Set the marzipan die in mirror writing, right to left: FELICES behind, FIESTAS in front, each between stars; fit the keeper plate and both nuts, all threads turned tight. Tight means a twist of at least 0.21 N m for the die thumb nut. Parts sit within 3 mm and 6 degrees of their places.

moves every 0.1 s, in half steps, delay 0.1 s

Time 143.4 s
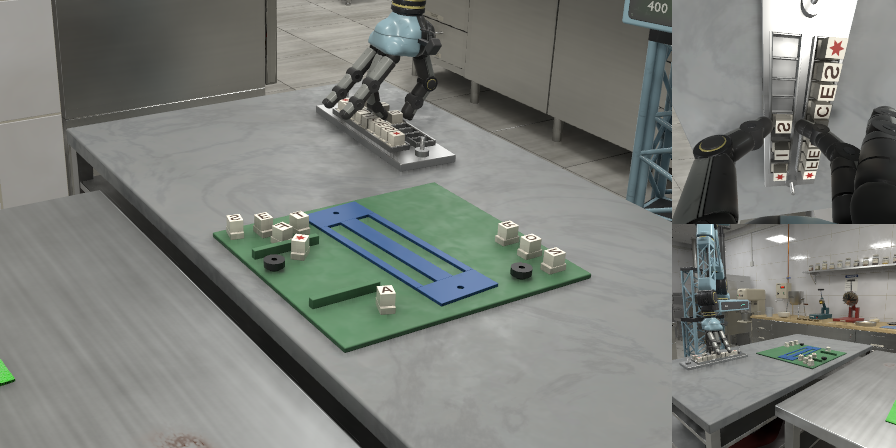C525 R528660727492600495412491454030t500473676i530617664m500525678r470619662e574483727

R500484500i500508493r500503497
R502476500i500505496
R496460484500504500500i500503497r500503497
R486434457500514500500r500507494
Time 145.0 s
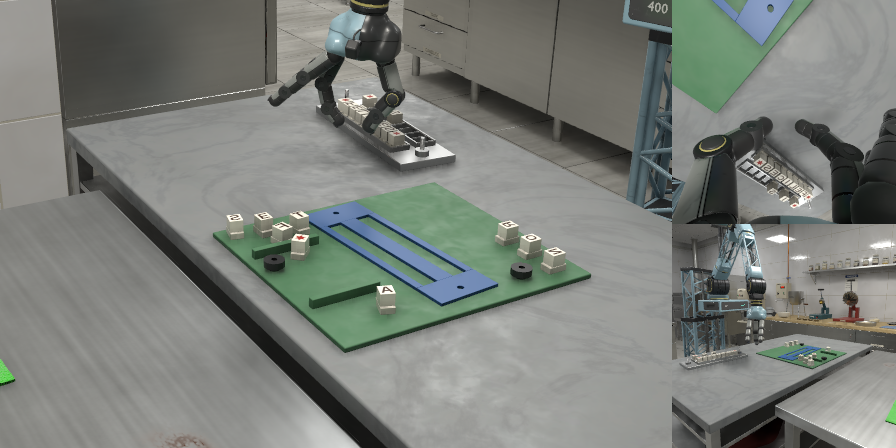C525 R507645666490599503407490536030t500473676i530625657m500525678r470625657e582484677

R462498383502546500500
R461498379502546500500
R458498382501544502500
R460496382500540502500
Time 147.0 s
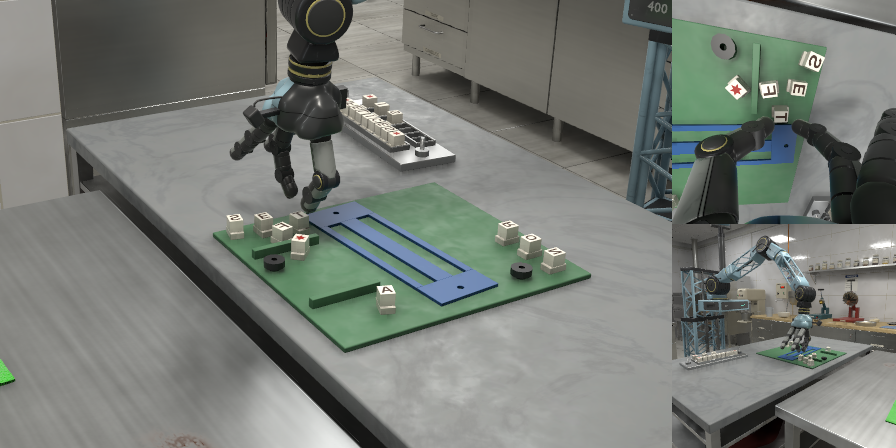C525 R489656617493599510441488580023t500475675i530622660m500521677r470624658e581517639

R502536500i500504496
R500528500t500499501i500503497
R500514500i500503497
R500506500i500504496
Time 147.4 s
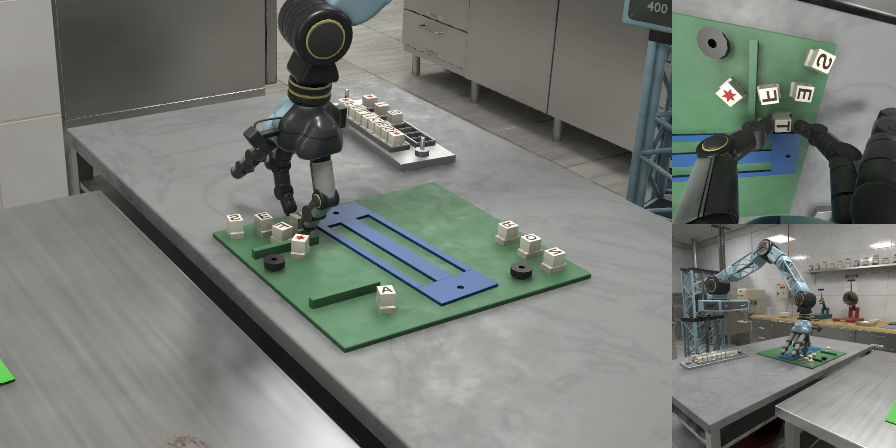C525 R489662617493599510441487580025t500475676i530622660m500523678r470623659e580521638

hold
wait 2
Rt500503500i500503497m500498500
Rt500505500m500495500
Rt500505500
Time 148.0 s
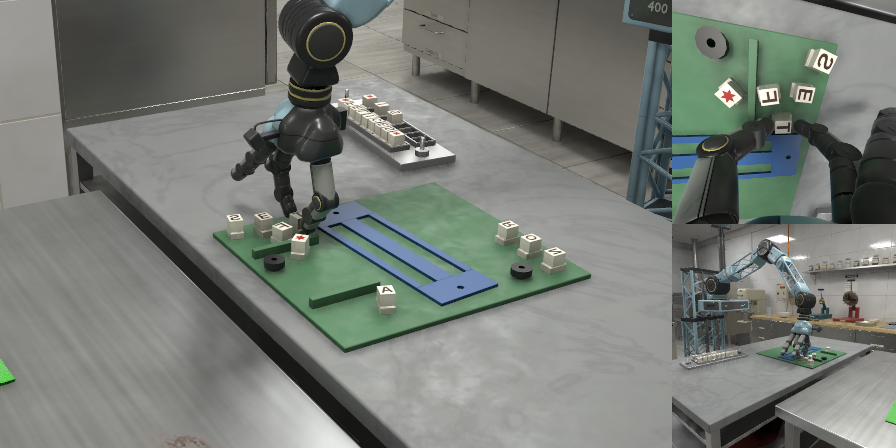C525 R489662617492599510441487580022t500476676i530621660m500522678r470623659e580521638

Rt500502500m500499500
Rt500508497i500502499m500489496r500499500
Rt500515494i500498502m500478491r500496503
Rt500517493i500494505m500474489r500493506
Rt500517493i500492506r500493505
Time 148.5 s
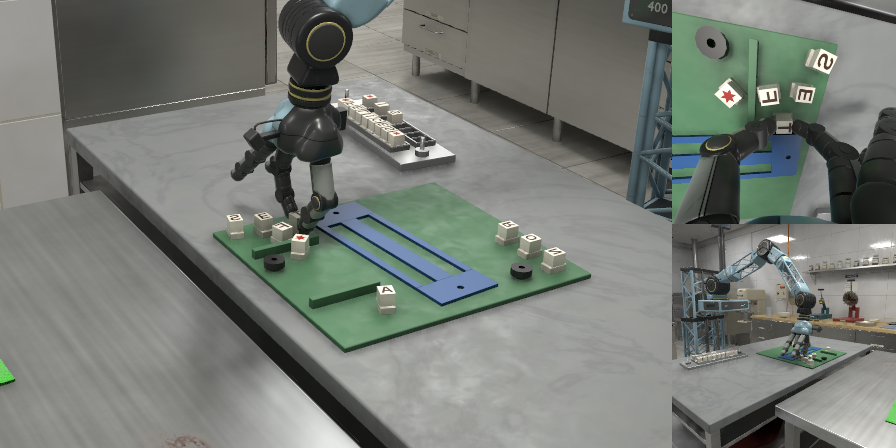C525 R489662617492599510441487580017t500479676i530621660m500519677r470617664e580521638

Rt500516494i500492506m500477490r500495504
Rt500515494i500493505m500478491r500495503
R500494500i500492505r500494504
R500478500i500492505m500479491
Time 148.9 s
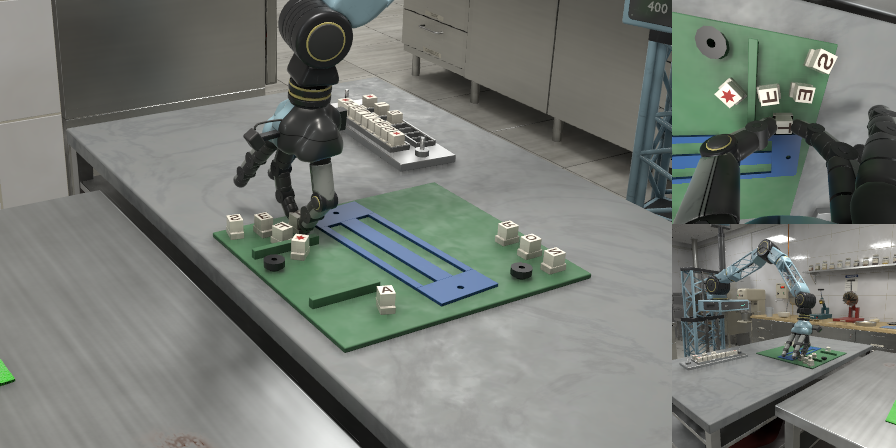C525 R489662617493599510441487580016t500479675i530611668m500519677r470610669e580521638

R503454505500496500500i500493504r500494503
R508422518500488500500t500514495i500493504
R516410543500480500500i500494503r500496502
R530438578500472498500i500495503r500494503
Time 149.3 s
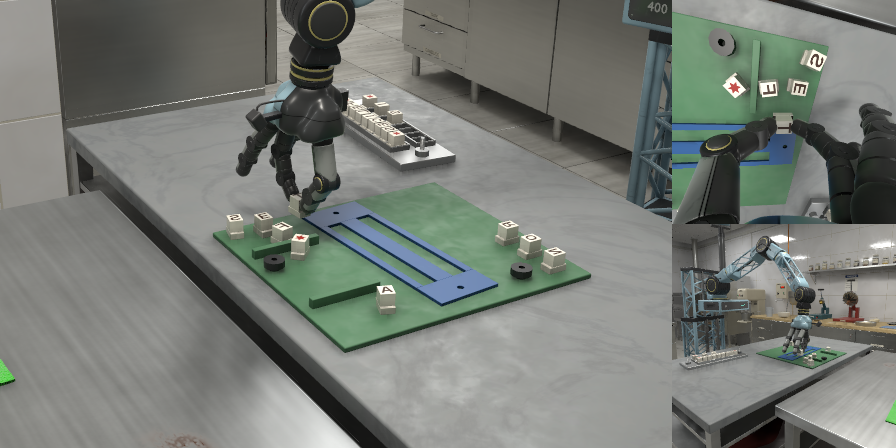C525 R490650620491599509436487576016t500479675i530602673m500519677r470603672e584508643

R541476605500464498500i500496502r500494503
R544494619500458498500i500497501
R546496621500454500500m500480492r500496501
R546498619500452500500i500498500r500497501
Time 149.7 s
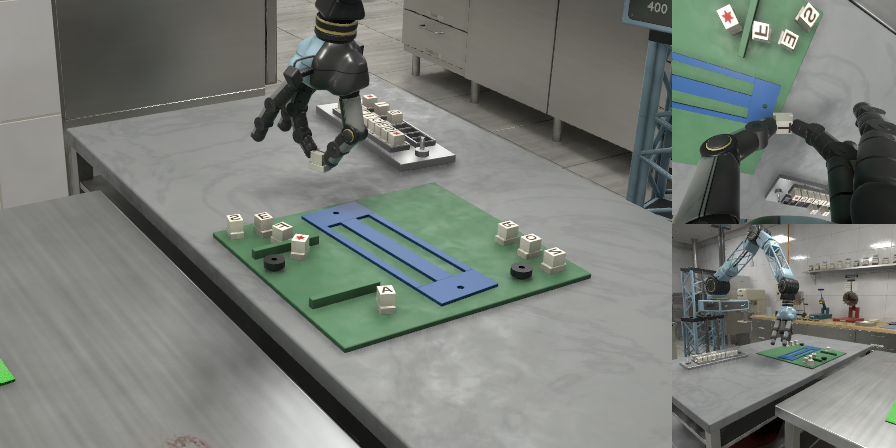C525 R499645642489599507417488555016t500479676i530597675m500519677r470597675e585492659

R545498617502450499500i500498501e488444602
R544498612502450499500e488452604
R540498609500454498500e492460603
R540498603500456498500e493468599
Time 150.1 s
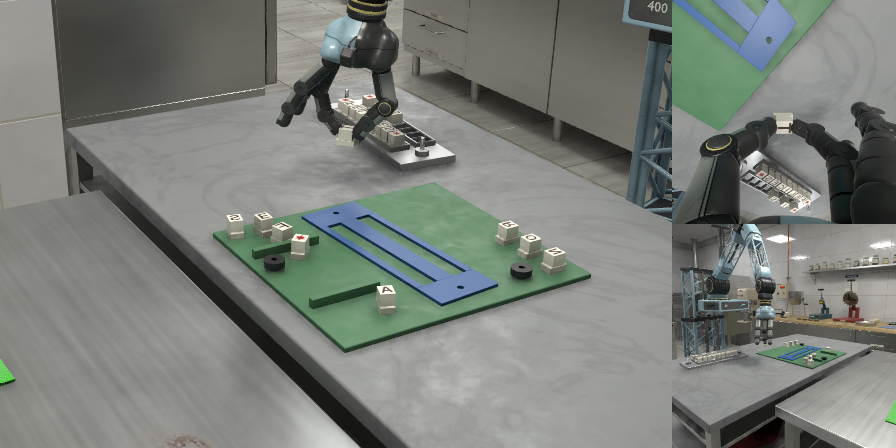C525 R509645667487599503403487520016t500479676i530595676m500519677r470595676e584481681

R537498596500458498500e497472594
R534498593500462498500e498476588
R533498591500464498500e501480587
R533500589499466498500e503482577
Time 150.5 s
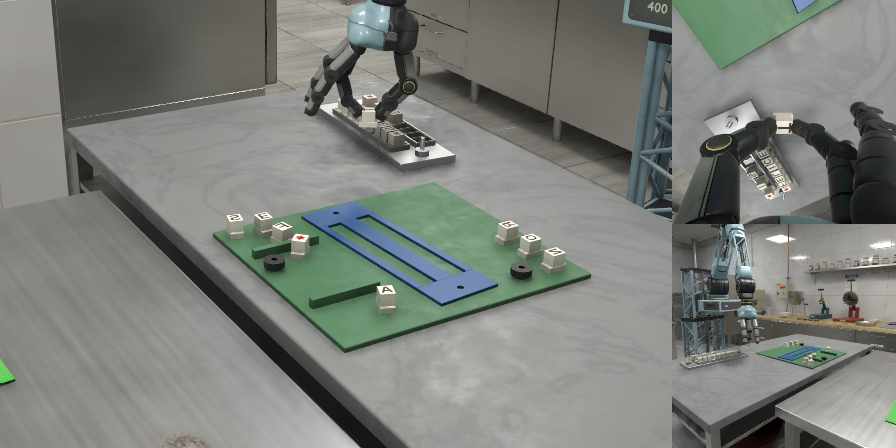C525 R517644687487599500401487490016t500479676i530595676m500519677r470595676e584475701

R536500594499468498500e507484570
R537500598500466500500e511484569
R537502598500468500500e510488573
R534506593500474500500
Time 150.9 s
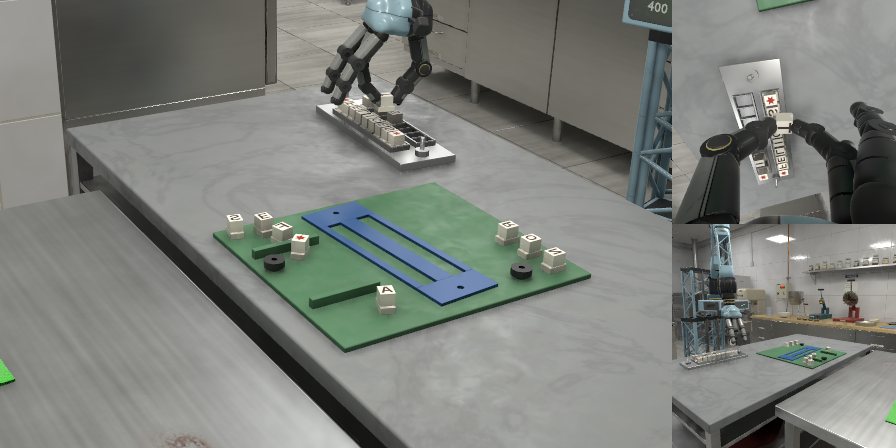C525 R525644708488599496407487465016t500479676i530595676m500519677r470595676e586472716

R528516577500482498500
R519530548
R509536523
R504526507
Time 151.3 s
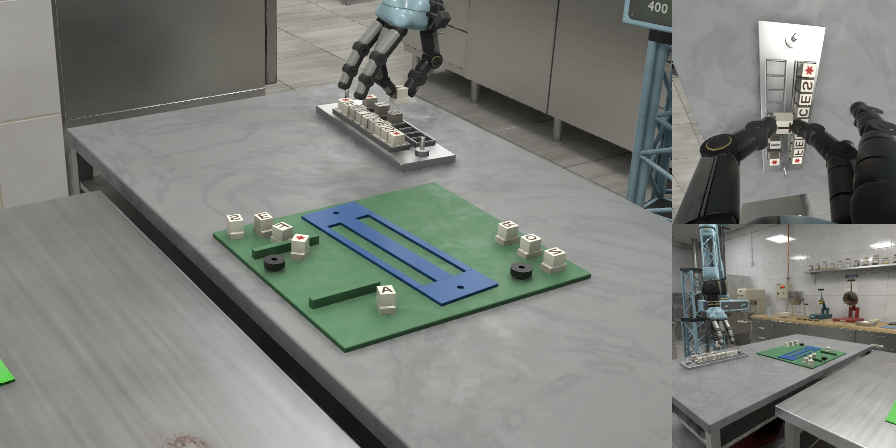C525 R531649721489599494412488455016t500479676i530595676m500519677r470595676e583475727

R501512502
hold
R500500500
hold
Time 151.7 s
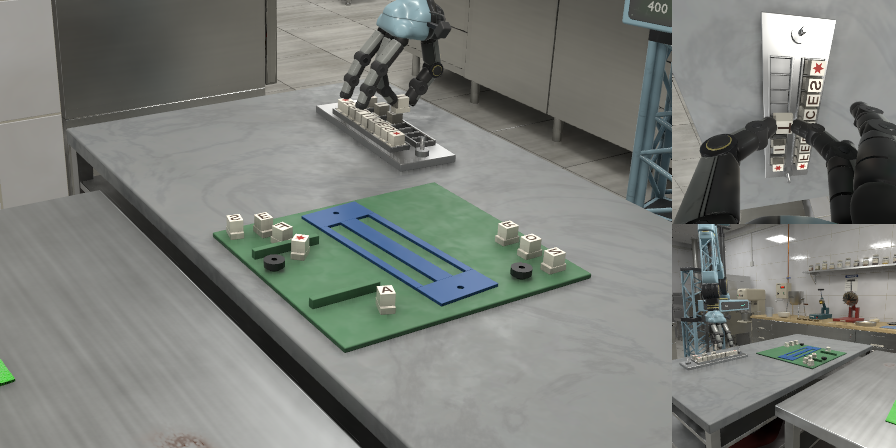C525 R531652722490599495411488455016t500479676i530595676m500519677r470595676e582476727

hold
hold
R502506499
R504514499499498498500
R504518501
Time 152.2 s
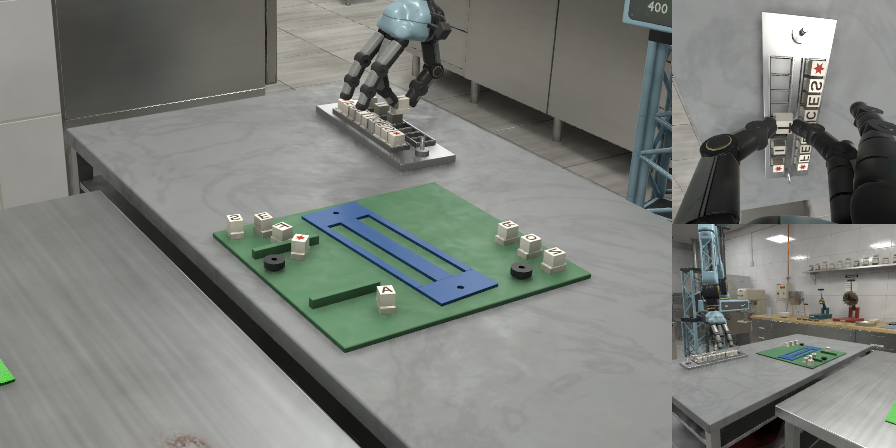C525 R531653722490599494412489455016t500479676i530595676m500519677r470595676e581477728

R501518502
R500518498
R500518498
R500516500
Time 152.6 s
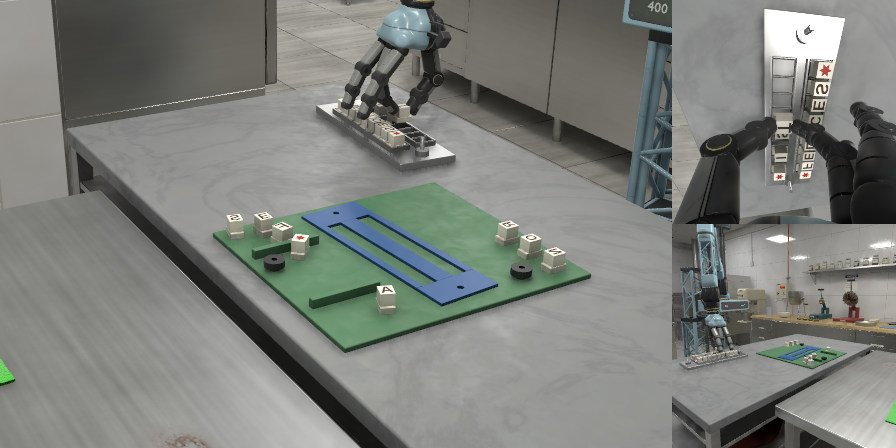C525 R531657722491599494412489454016t500479676i530595676m500519677r470595676e578480729

R500514500
R500512500
R500510500
R500508500
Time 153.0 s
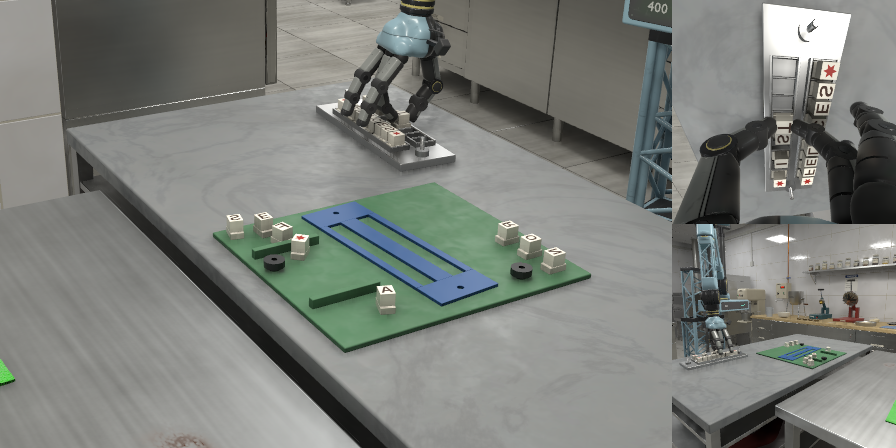C525 R531660722491599494412489454016t500479676i530595676m500519677r470595676e576482729

R502506500
hold
hold
hold
Rt500507498m500490497
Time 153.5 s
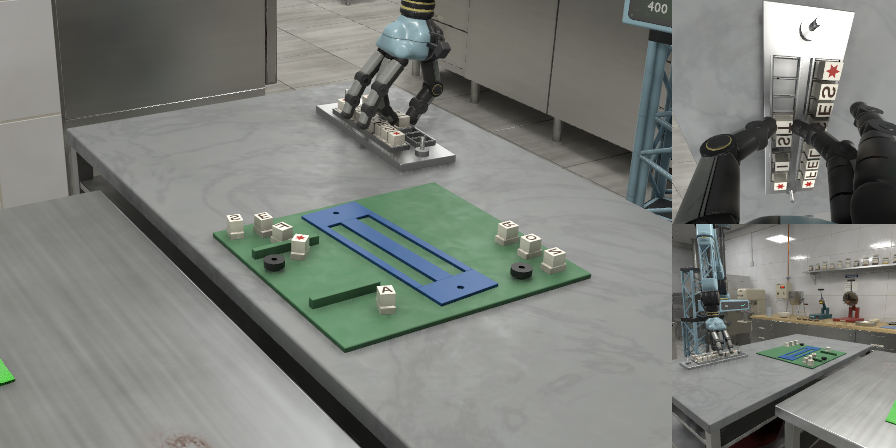C525 R532661722491599494412489454016t500479676i530595676m500519677r470595676e575482729

Rt500501500m500499500
R500500500t500499500m500501500
hold
Rt500499499m500500499
Rt500499499m500500499
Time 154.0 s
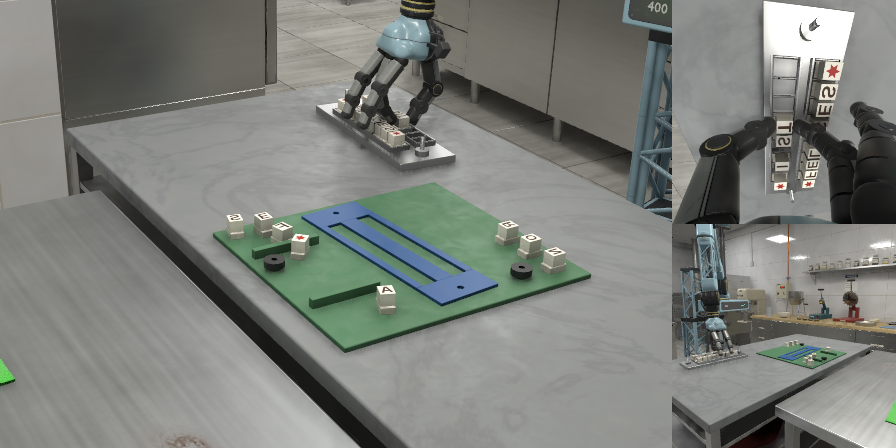C525 R532661722491599494412489454020t500478676i530595676m500521678r470595676e575482729

Rt500495500m500504500
Rt500495500
Ri500504498r500504498
Rt500498500i500516491r500515492
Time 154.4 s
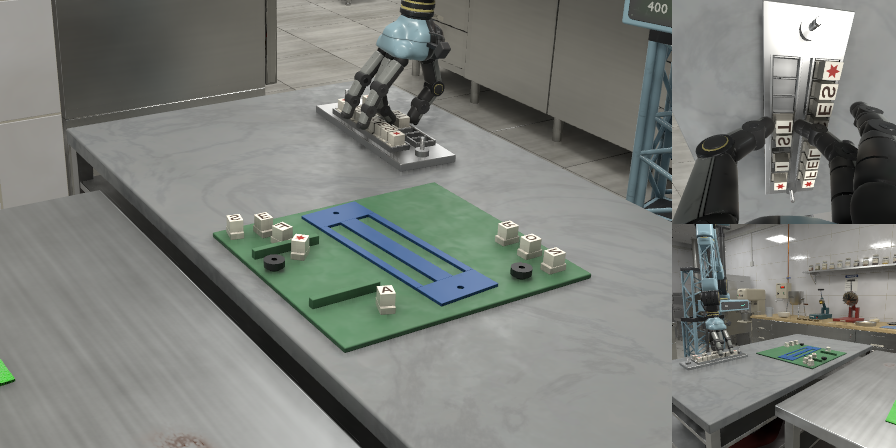C525 R532661722491599494412489454027t500474676i530595676m500524678r470595676e575482729

Ri500519489r500520489
Ri500519488m500501500r500520488
Ri500515489r500515489
Ri500511491r500510492
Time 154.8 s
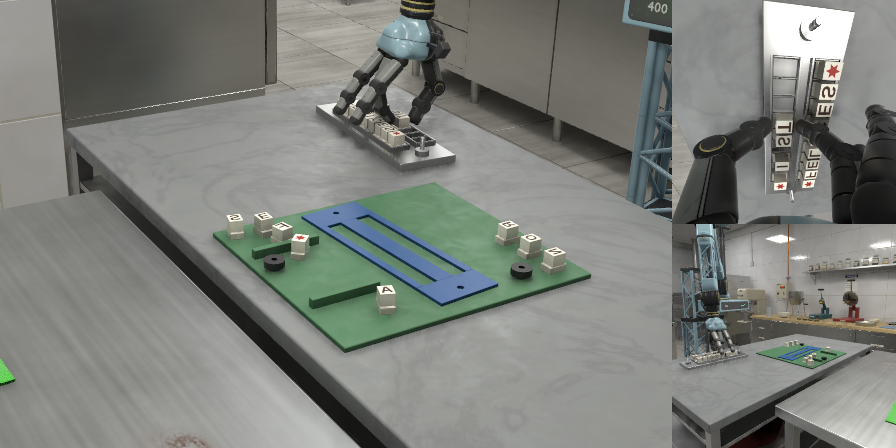C525 R532661722491599494412489454029t500473676i530615665m500525678r470616664e575482729

R500498500i500507494
R500492498r500505496
R500484498i500502498r500503497
R500476500r500502498
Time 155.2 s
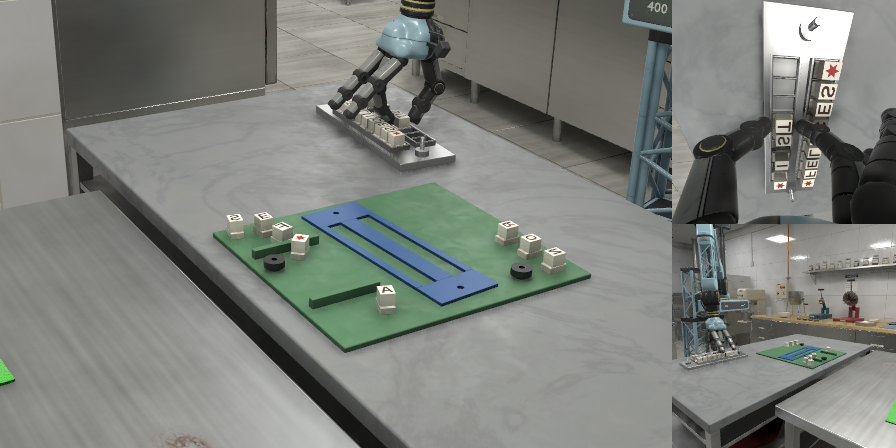C525 R531659722491599494412489454030t500473676i530623658m500525678r470623659e577481729

R500458485500506500500
R497434454500514500500
R497436421500522500500
R496466396500528500500e523478417
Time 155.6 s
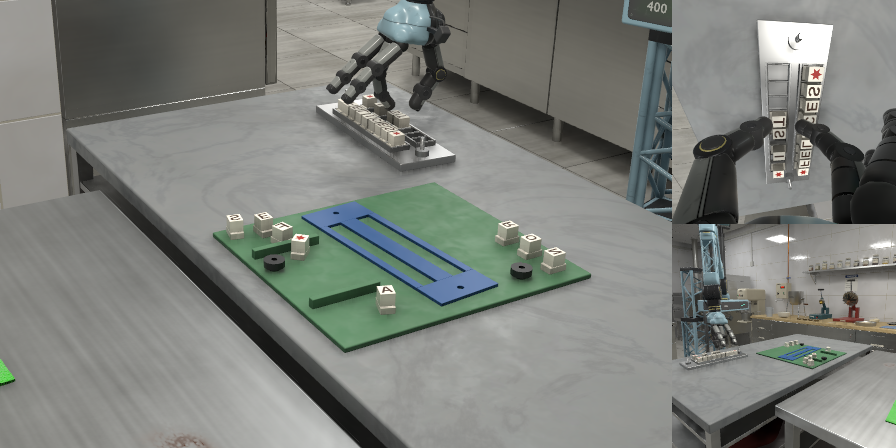C525 R531649716490599494409488461030t500473676i530624657m500525678r470624657e585473719

R492492385500532498500e505498417
R490500384500534498500e501506416
R494500385500534500500e505508417
R497500388500536502500e508508421
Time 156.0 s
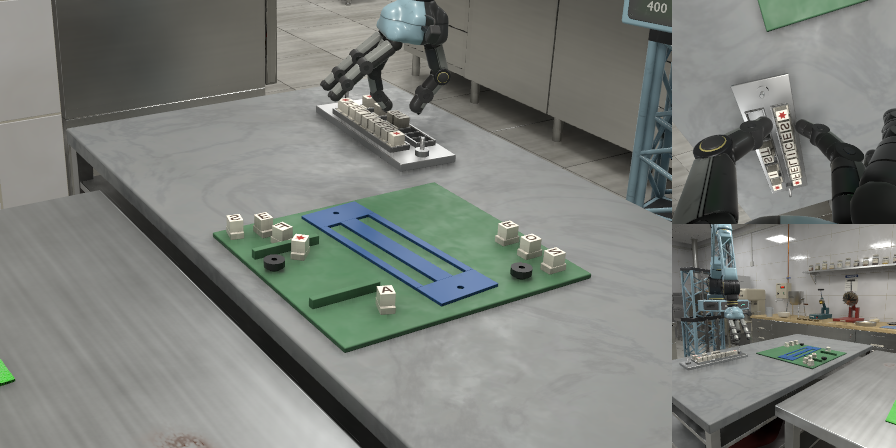C525 R529646692490599497402489484030t500473676i530624657m500525678r470624657e586473701

R495500391500538502500e507510423
R495500391500540500500e506514427
R495500391500540500500e507516434
R494500393500540500500e508518434
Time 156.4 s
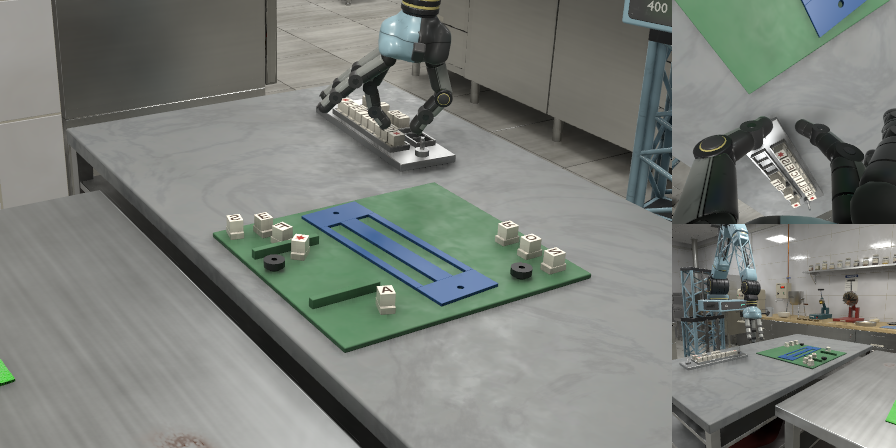C525 R528646668489599501401489513030t500473676i530624657m500525678r470624657e587476686

R494500393500542500500e513520425
R495500391500542500500e517524416
R493500383500544502500e524528407
R492500376500548502500e525534403
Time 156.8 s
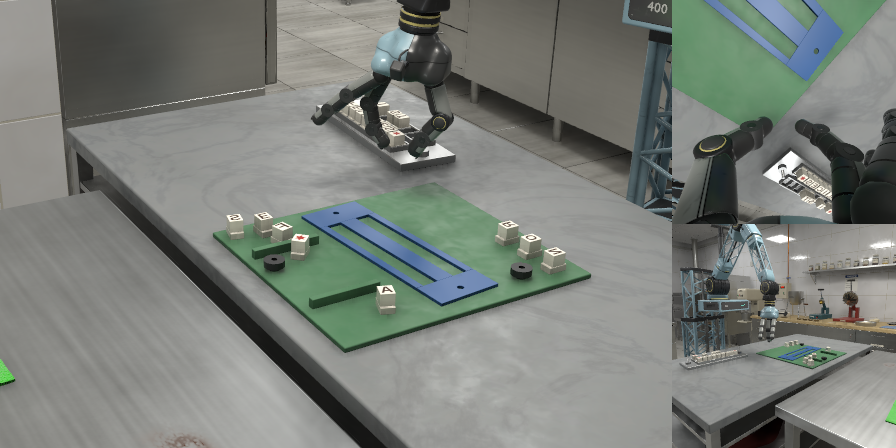C525 R526646645490599504411489543030t500473676i530624657m500525678r470624657e590482668

R494500370502550500500e527540404
R494500370502548500500
R492500370500546500500
R491500372500546502500
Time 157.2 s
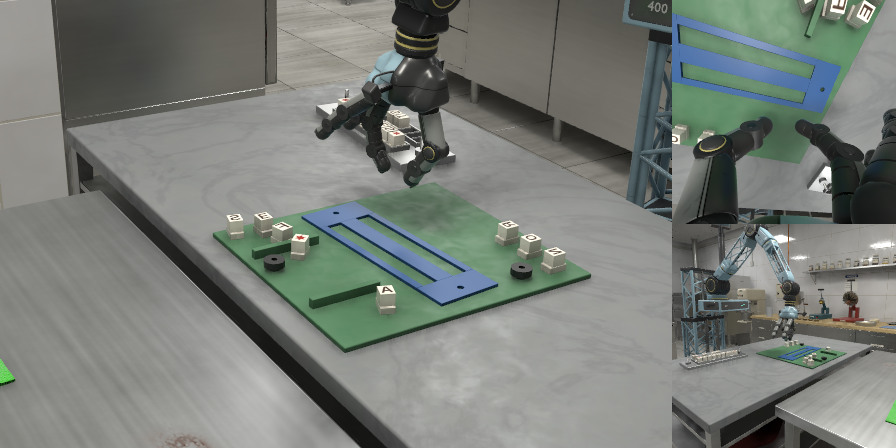C525 R524646617492599509432488573030t500473676i530624657m500525678r470624657e595492648

R491500372500544502500
R492500370500542500500
R491500372500538500500
R491502374500536502500
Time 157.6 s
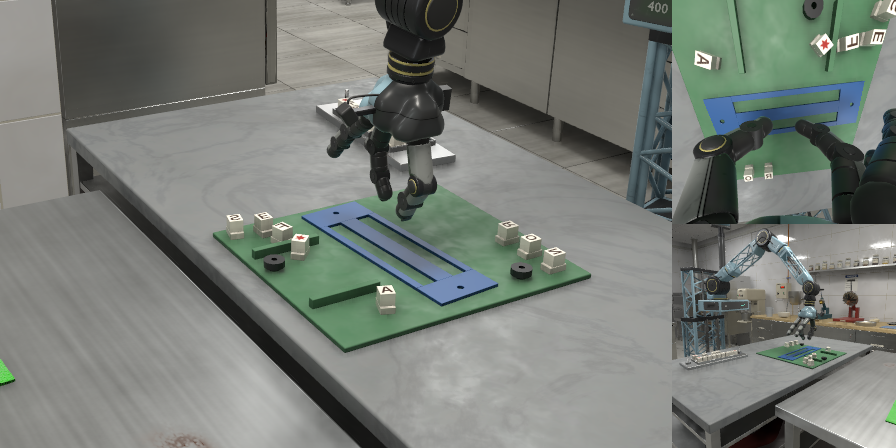C525 R522646589495599512460487591030t500473676i530624657m500525678r470624657e598506631

R493506383500530502500
R494510395498524500500
R494524426498514500500
R496536460
